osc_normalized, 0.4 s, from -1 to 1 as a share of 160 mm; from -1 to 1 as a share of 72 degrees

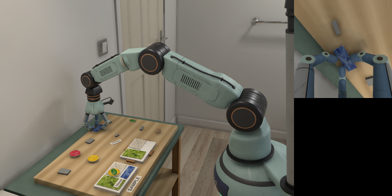R 520 -374 28, 1 -1 -100, 0 100 -1, 29, tips 0 -23 131, 23 13 133, -16 7 132. Base. Camera 389 851 683, -9 -92 -39, -99 11 -3

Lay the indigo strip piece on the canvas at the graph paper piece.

[-0.129, 0.120, 0.168, 0.000, 0.000, 0.000, 0.81, 0.000, 0.000, 0.000, 0.000, 0.000, 0.000, 0.000, 0.000, 0.000, 0.000, 0.000, 0.000]
